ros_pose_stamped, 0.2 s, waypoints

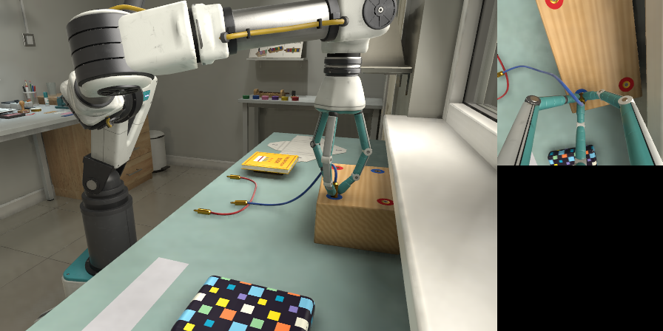R 678 -384 102, 1 0 -100, 58 -82 0, 5, tips 0 -7 198, 10 6 199, -6 5 198. Base. Camera 581 -968 340, -10 94 -32, 99 10 0
pose: {position: {x: 0.6782, y: -0.3842, z: 0.1020}, orientation: {x: 0.953, y: 0.302, z: 0.003, w: 0.002}}
gripper: {position: 0.0048}
thumb: {thumb_x: 0.0000, thumb_y: -0.0067, thumb_z: 0.1976}
index: {index_x: 0.0101, index_y: 0.0058, index_z: 0.1988}
middle: {middle_x: -0.0064, middle_y: 0.0049, middle_z: 0.1984}
base: {forward: 0.0000, left: 0.0000, turn_left: 0.000}

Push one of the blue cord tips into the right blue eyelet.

pose: {position: {x: 0.6658, y: -0.3909, z: 0.1014}, orientation: {x: 0.953, y: 0.301, z: 0.000, w: 0.002}}
gripper: {position: 0.0463}
thumb: {thumb_x: 0.0000, thumb_y: 0.0218, thumb_z: 0.1841}
index: {index_x: -0.0308, index_y: -0.0177, index_z: 0.1739}
middle: {middle_x: 0.0307, middle_y: -0.0176, middle_z: 0.1749}
base: {forward: 0.0000, left: 0.0001, turn_left: 0.000}
